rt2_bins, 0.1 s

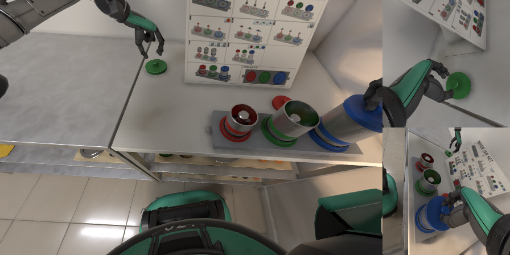R 296 -453 151, -2 2 -100, 72 69 0, 17, tips 15 29 123, 24 61 125, 5 61 124, -10 43 56, -22 42 51. L 695 61 61, 1 -1 -100, -43 90 -1, 39, tips 15 -20 124, 23 -74 125, 6 -74 125, -10 -40 66, -22 -39 60. Base. Camera 180 -9 354, 49 -10 -87, -14 -99 4

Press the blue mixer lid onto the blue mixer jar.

0 128 128 129 128 128 128 208 128 126 128 128 129 127 128 130 128 128 128 128 128 128 128 128 128 128 128 128 128 151 128 128 128 128 128 128 128 128 128 128 128 128 128 128 128 128 128 128
